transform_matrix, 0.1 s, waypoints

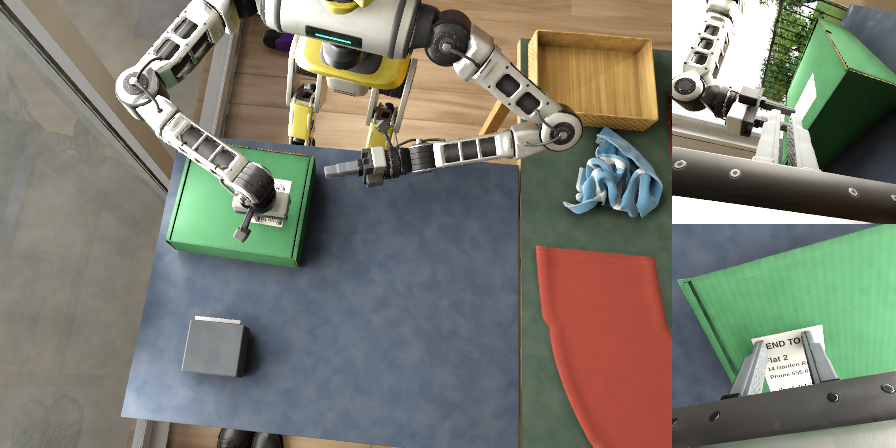R 445 -60 97, 1 0 -100, 12 -99 0, 39. L 315 49 136, 42 -91 -2, -7 -1 -100, 10. Base. Camera 748 191 1220, -28 -8 -96, -27 96 0
right matrix: 0.993 0.119 0.008 0.445 0.118 -0.993 0.002 -0.060 0.008 -0.001 -1.000 0.097; gripper: 0.039
left matrix: -0.906 -0.074 0.417 0.315 -0.418 -0.007 -0.908 0.049 0.070 -0.997 -0.025 0.136; gripper: 0.010
base: 0.000 0.000 0.000

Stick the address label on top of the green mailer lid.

right matrix: 0.993 0.119 0.006 0.445 0.119 -0.993 0.005 -0.060 0.007 -0.004 -1.000 0.094
left matrix: -0.904 -0.066 0.423 0.316 -0.423 -0.010 -0.906 0.050 0.064 -0.998 -0.019 0.136
